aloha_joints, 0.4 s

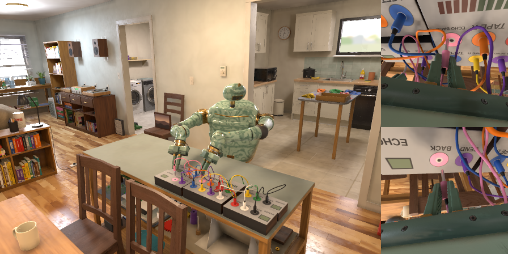R joints 98 18 -65 62 79 -90 63, 776 -142 129, 58 6 -81, -6 100 2, 12. L joints 109 9 -92 55 105 -67 30, 745 7 112, 45 -32 -83, 60 80 1, 12. Torso joints 186. Base. Camera 1949 523 758, -87 -41 -28, -42 90 -3
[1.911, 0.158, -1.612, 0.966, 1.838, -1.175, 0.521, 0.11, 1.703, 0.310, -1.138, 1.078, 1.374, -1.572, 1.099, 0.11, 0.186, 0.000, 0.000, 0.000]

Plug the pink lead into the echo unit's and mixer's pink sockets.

[1.896, 0.123, -1.577, 0.838, 1.875, -1.199, 0.417, 0.00, 1.704, 0.310, -1.137, 1.079, 1.374, -1.572, 1.099, 0.00, 0.186, 0.000, 0.000, 0.000]
